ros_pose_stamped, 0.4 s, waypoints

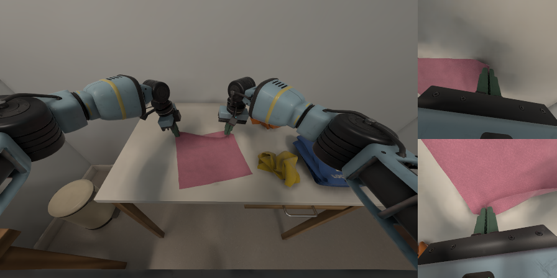R 660 -83 867, 6 13 -99, -1 99 13, 2. L 654 142 862, 4 -18 -98, 100 1 4, 2. Base. Head 0 46. Camera 202 0 1293, 70 0 -72, 0 -100 0
right_pose: {position: {x: 0.6604, y: -0.0827, z: 0.8669}, orientation: {x: -0.003, y: 0.997, z: 0.066, w: 0.030}}
right_gripper: {position: 0.0020}
left_pose: {position: {x: 0.6536, y: 0.1422, z: 0.8620}, orientation: {x: 0.703, y: 0.705, z: -0.051, w: 0.076}}
left_gripper: {position: 0.0018}
base: {forward: 0.0000, left: 0.0000, turn_left: 0.000}
head: {pan: 0.000, tilt: 0.801}

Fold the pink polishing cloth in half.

right_pose: {position: {x: 0.6594, y: -0.0831, z: 0.8722}, orientation: {x: -0.003, y: 0.997, z: 0.065, w: 0.031}}
right_gripper: {position: 0.0026}
left_pose: {position: {x: 0.6514, y: 0.1417, z: 0.8669}, orientation: {x: 0.700, y: 0.708, z: -0.047, w: 0.080}}
left_gripper: {position: 0.0000}
base: {forward: 0.0001, left: -0.0002, turn_left: 0.000}
head: {pan: -0.001, tilt: 0.801}
